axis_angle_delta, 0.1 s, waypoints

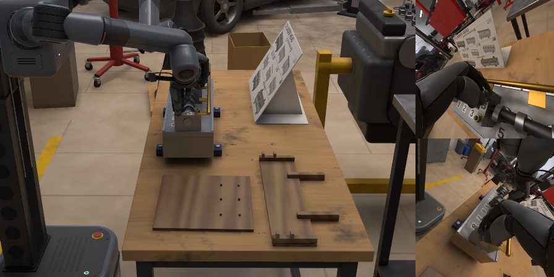R 521 -273 183, -1 7 -100, -9 99 7, 5, tips 17 37 123, 25 59 124, 6 58 124, -13 40 65. L 579 -64 187, 5 5 -100, -71 -71 -7, 5, tips 17 -36 123, 24 -57 124, 6 -58 123, -13 -41 65. Base. Camera 618 -1826 865, 0 89 -45, 100 1 0

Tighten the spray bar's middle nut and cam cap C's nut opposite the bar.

right position: 0.0 0.0 0.0; rotation: 0.00 0.00 -1.00 9.0; gripper: 0.0; thumb: 0.2 1.3 -0.5; index: -0.1 -0.6 -0.2; middle: 0.0 -0.7 -0.3; ring: 0.0 0.0 -0.3
left position: -0.1 0.1 0.0; rotation: 0.00 0.00 -1.00 9.0; gripper: 0.0; thumb: 0.3 -2.1 -0.8; index: -0.1 0.9 -0.3; middle: 0.0 0.9 -0.4; ring: 0.0 0.0 -0.3
base: 0.0 0.0 0.0
